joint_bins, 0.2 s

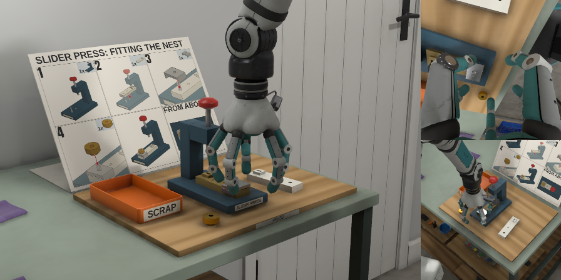R joints 8 42 111 0 27 -127, 539 -67 76, 0 0 -100, -48 88 0, 94, tips 0 -55 147, 52 -17 146, 33 45 147, -33 45 147, -52 -17 147. Torso joints 748. Base. Camera 120 996 475, 41 -87 -28, -91 -42 -1

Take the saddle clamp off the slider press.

128 134 126 128 124 128 154 128 128 128 128 128 128 128 128 128 128 128 128 128 128 128 128 128 128 128
